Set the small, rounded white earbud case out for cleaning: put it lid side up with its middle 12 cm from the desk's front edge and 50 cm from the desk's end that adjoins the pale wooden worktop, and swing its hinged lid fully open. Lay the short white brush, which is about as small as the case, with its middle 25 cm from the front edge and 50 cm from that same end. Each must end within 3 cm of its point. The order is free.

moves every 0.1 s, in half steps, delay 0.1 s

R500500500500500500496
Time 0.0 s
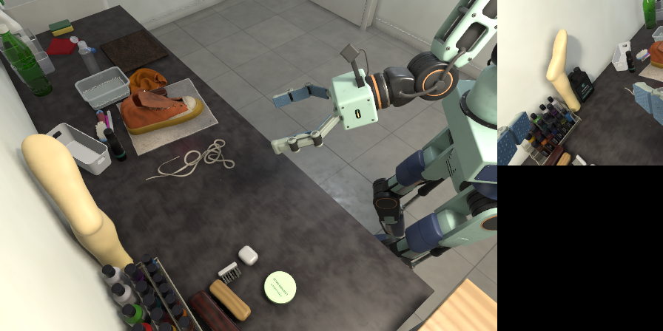C552 R508613368406535500506517598138e617515391

R499508498501498498500
R496522491503494497487
R490542483504488493500
R484564473507482489485
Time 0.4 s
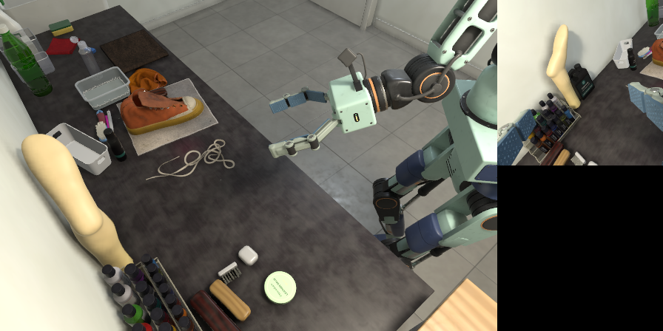C552 R507616366407537497503516599125e615516391

R482580468510480486500
R480588466510478486484
R484586467508476486500e427536503
R485578471508478486500e424538538
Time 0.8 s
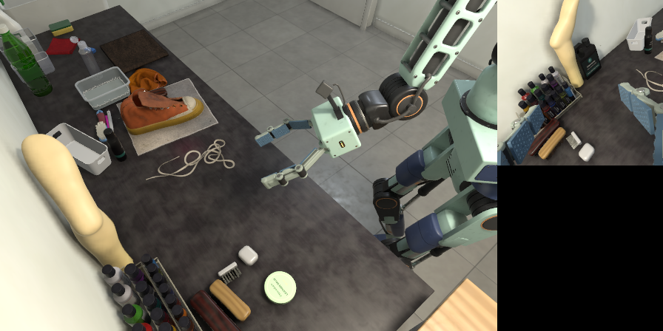C552 R503634359413546486489509599104e600522388

R485572471507480487490e419546572
R482576468507480487500e415560587
R481582464508476486484e418572582
R481586462510474484500e425576565
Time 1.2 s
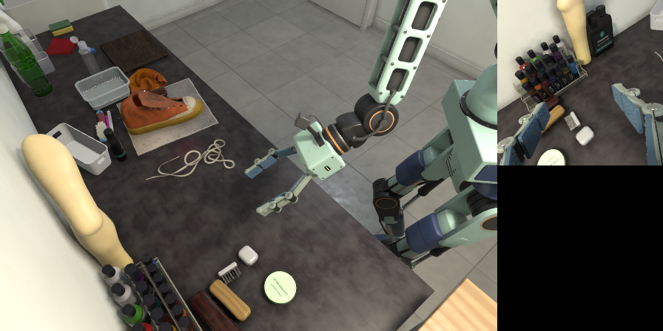C552 R498654352422558475473504596088e578537404

R479588461510474484484e432578544
R479588461508476486500e442574524
R479590461508476486486e447576513
R481588464510476486500e454576510
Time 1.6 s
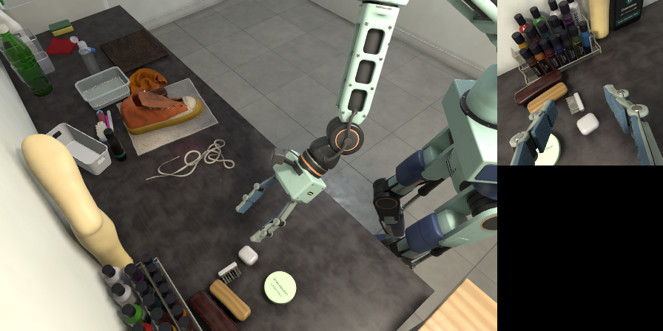C552 R494673343434568467456501590066e565553410

R482580466510478486492e461574508
R488560474507482489500e472556505
R493538481504488493500e483536502
R498516493e492516500
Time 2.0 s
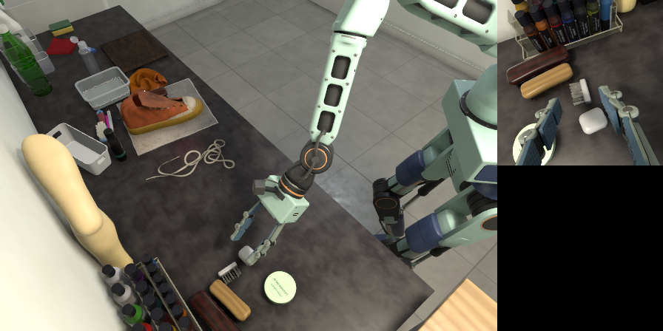C552 R491687338445575463445500583058e558566410

R499504498
hold
hold
R495508497
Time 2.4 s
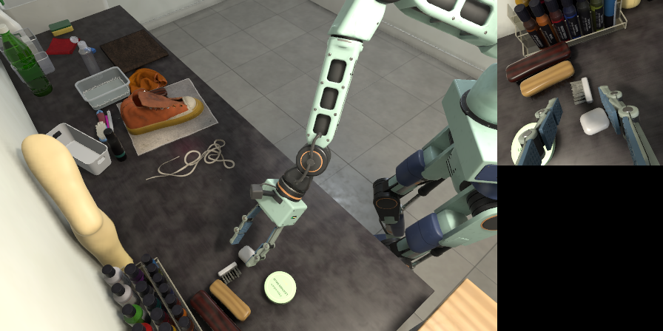C552 R490688337445575463444500583058e558567410

R489518493500500500497e491526504
R481532485e483548508
R472542480e480558499
R470546480e481554485
